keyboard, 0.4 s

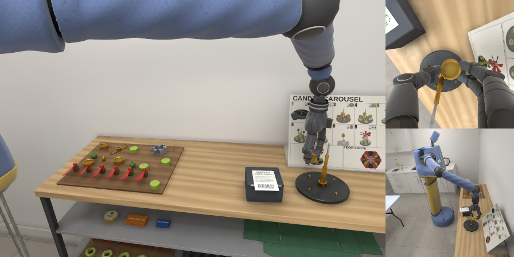R 408 527 883, -1 100 0, 60 0 80, 36, tips 0 -29 175, 15 30 178, -15 28 177. Base. Camera 638, -2 41 91, 100 5 0

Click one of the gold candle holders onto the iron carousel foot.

> d5 f38 s1 x15
